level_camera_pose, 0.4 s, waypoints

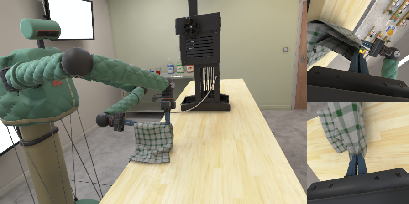R 38 413 1068, -7 97 -22, 30 23 93, 4. L -154 421 1126, 95 9 -30, 19 -93 32, 3. Camera 1499, -3 26 97, 99 10 0
R509603517493597478530523593004 L461605532595509470519407532003

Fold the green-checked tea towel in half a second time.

R515620531489593465528537589004 L466623545595509470522412543000
